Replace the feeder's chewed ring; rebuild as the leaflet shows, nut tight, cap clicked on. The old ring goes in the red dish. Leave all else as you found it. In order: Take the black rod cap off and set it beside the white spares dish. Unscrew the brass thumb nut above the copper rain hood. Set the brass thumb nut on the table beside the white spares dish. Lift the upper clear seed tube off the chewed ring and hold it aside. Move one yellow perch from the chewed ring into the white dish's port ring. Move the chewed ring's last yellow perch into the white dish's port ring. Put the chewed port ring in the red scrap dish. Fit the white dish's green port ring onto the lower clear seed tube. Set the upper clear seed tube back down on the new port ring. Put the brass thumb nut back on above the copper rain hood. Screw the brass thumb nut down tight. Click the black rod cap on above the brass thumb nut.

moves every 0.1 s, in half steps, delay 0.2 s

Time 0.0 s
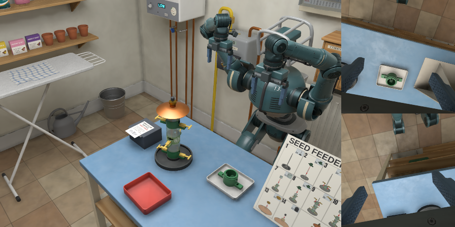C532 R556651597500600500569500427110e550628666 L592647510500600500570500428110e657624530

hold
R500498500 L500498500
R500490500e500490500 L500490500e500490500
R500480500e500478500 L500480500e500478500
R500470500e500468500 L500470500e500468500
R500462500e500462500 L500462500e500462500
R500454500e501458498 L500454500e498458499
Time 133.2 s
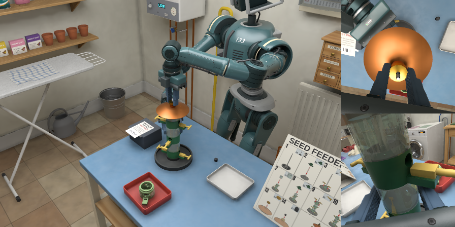C532 R500686505511518402401500489057e511664632 L500650509500600500562500422027e572616499

R500498500500500500500 L500500500499478502500
L500500500499442502500
hold
hold
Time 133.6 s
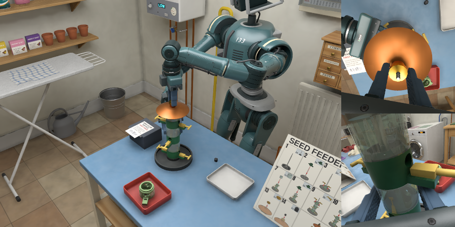C532 R500686505511518402401500489057e511664632 L500650509500600500552500415028e572617499

hold
L499500502500500500513
hold
L500500500
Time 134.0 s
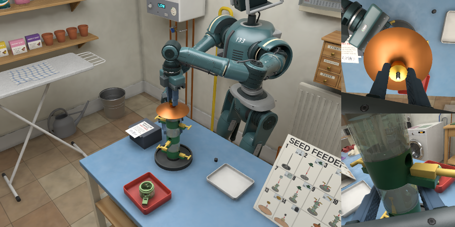C532 R500686505511518402401500489057e511664632 L500650509500600500555500416030e572617499

hold
L500492500
L500472500
L506456500e505468505
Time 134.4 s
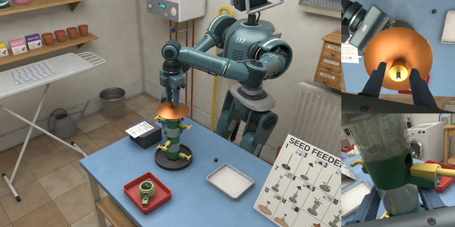C532 R500686505511518402401500489057e511664632 L500650509500600500555500416040e571616499

L523458498e521462498
L547470496e546468484
L576486494e571486468
L600500492e592504459
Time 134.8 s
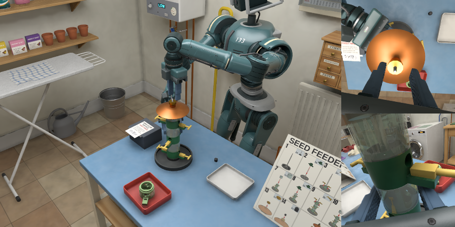C532 R500686505511518402401500489057e511664632 L505642508500600499555500416040e576610498

L613516489e603520458
L612532491502500499490
L606550492
L593572494
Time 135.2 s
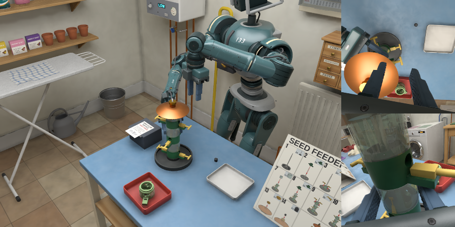C532 R500686505511518402401500489057e511664632 L530646506499600500555500416035e597613490

L574590495
L555604496
L538612498
L523614500
